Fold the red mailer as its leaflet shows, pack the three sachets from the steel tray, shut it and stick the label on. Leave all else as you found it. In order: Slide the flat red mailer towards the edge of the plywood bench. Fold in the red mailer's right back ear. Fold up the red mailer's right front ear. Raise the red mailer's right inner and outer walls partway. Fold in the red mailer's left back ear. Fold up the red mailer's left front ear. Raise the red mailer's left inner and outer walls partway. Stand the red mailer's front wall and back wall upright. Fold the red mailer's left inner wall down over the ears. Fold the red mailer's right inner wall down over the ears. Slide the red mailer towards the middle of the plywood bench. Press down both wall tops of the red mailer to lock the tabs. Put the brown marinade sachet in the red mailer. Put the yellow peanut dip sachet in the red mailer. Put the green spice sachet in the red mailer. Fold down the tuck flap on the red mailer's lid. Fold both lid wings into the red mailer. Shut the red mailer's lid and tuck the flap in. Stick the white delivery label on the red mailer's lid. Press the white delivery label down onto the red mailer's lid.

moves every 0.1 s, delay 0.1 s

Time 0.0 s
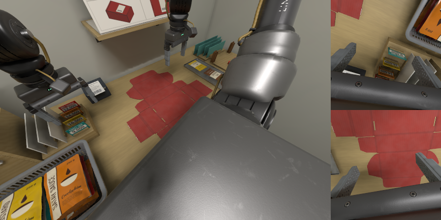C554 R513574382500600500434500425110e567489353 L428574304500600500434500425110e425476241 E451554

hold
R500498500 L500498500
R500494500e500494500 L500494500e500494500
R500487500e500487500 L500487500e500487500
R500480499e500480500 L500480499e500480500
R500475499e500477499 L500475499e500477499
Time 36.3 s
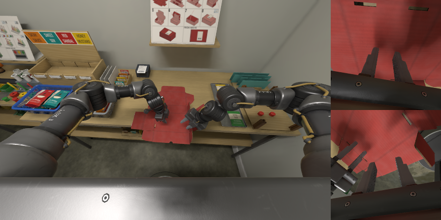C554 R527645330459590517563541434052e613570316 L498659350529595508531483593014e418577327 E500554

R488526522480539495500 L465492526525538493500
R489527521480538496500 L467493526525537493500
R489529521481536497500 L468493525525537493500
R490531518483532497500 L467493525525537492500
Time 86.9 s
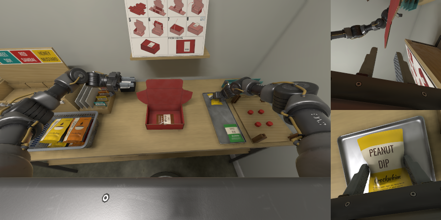C554 R602667400497588547600500505065e613572316 L458600372600507501499499600033e378582305 E500554

hold
hold
R500488500
R500474500
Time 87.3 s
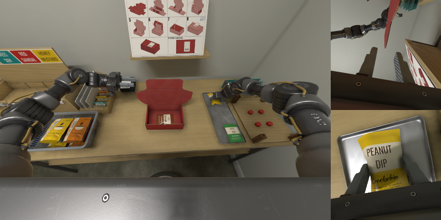C554 R602666400498588547600500505064e614571316 L458600372600507501499499600033e378582305 E500554

R499456499500498500500
R496447494500494500500
R486447480500489500500
R475457463500484500500
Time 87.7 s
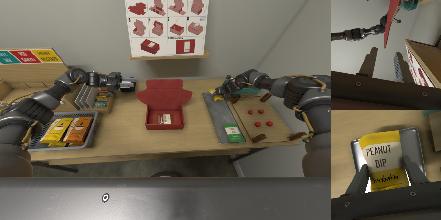C554 R601649399495588547599500510064e623558312 L458600372600507501499499600033e378582305 E500554

R465473448500477499500e533475474
R459486439500472499500e529482475
R455494435500469499500
R453496435500468500500
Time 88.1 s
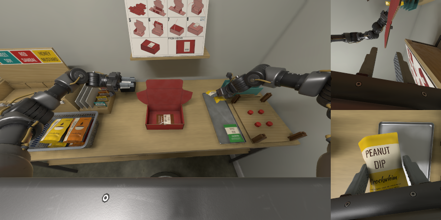C554 R587639379482588544591498541064e634550303 L458600372600507501499499600033e378582306 E500554

R449495439501467500500
R445497443500468500500
R438497453500468500500
R431498464500467500500e476496526
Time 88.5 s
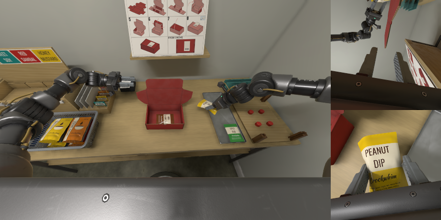C554 R566637356466588534566496575064e635550301 L458599372600507501499499600033e377581306 E500554

R425499478500468500500
R423499488500470499500
R424500495500472499500
R424500499500474500500
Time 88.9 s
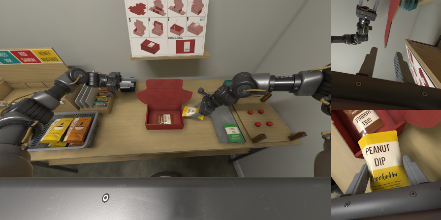C554 R538638348456588517529495596064e617549317 L458600372600507501499499600033e378582305 E500554

R425503502500478500500e433502534
R428506505501483500500e432505529
R442509507501491500500e443507520
R457510507
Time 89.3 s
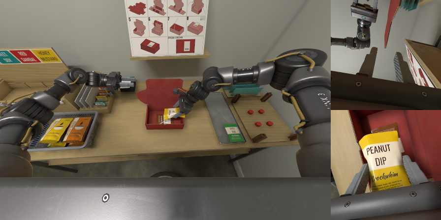C554 R509639349454588505501495600064e592551328 L458599372600507501499499600033e378581305 E500554

R478507504
R493503501500500501500
hold
hold
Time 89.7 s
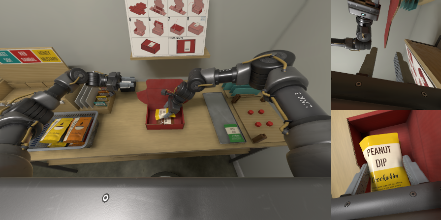C554 R500642351453588504500495600064e586553330 L458600372600507501499499600033e378581305 E500554

hold
hold
hold
hold
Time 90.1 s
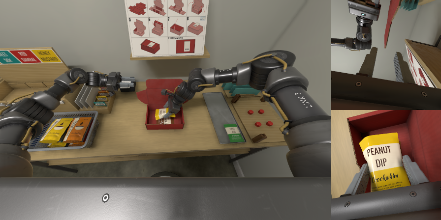C554 R500642351453588504500495600064e586553330 L458600372600507501499499600033e378582305 E500554

hold
R501506502
R501515505
R500525506501499500500
